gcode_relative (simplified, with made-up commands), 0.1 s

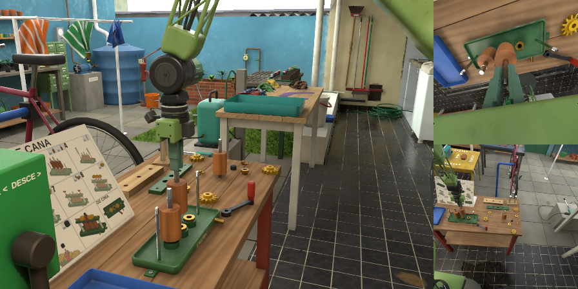R 746 149 188, 0 0 -100, 13 -99 0, 11. Base. Camera 252 892 524, 44 -85 -29, -89 -46 0

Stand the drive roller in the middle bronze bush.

G91 G1 X-3.0 Y0.8 Z-5.6 A0.2 B-0.3 C0.0 S0.0
